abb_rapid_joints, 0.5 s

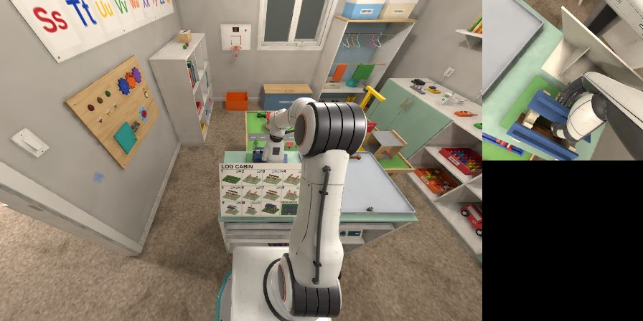R joints 1 29 98 -16 64 162, 660 -31 152, 58 -1 -81, -81 3 -58, 51, tips 21 30 177, 34 102 178, 9 102 178, -14 61 80, -31 60 72. Torso joints 577. Base. Head 0 48. Camera 21 156 842, 67 0 -74, 0 -100 0
MoveAbsJ [1.4,29.0,97.7,-16.4,63.9,162.4], vmax, fine, tool0;
g_MoveTo 51.0;
Set_thumb [20.9,29.7,176.7];
Set_index [33.9,101.7,178.0];
Set_middle [8.8,102.2,178.3];
Set_ring [-14.2,61.2,79.7];
Set_little [-31.4,59.6,71.8];
Set_torso [576.9];
Set_base [0.0,0.0,0.0];
Set_head [0.0,47.9];

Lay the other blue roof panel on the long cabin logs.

MoveAbsJ [1.1,29.4,99.3,-15.9,60.4,164.1], vmax, fine, tool0;
g_MoveTo 35.9;
Set_thumb [22.5,45.7,173.8];
Set_index [32.4,94.7,176.1];
Set_middle [8.5,95.1,176.5];
Set_ring [-14.4,61.5,79.5];
Set_little [-30.9,59.6,71.7];
Set_head [-0.1,47.9];
